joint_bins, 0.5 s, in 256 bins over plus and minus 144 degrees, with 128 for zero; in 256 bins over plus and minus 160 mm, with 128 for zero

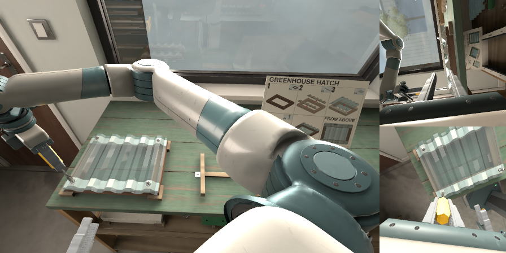R joints 85 12 -82 84 84 -96 -30, 636 16 167, 0 0 -100, -98 -19 0, 28. L joints -13 32 -34 127 -137 8 -114, 440 30 68, 67 -74 1, 0 -1 -100, 40. Torso joints 711. Base. Head -45 44. Camera 112 -57 640, 51 -51 -70, -71 -71 0

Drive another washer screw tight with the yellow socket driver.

127 128 130 128 127 127 181 0 128 128 128 128 128 128 128 80 128 128 128 128 128 128
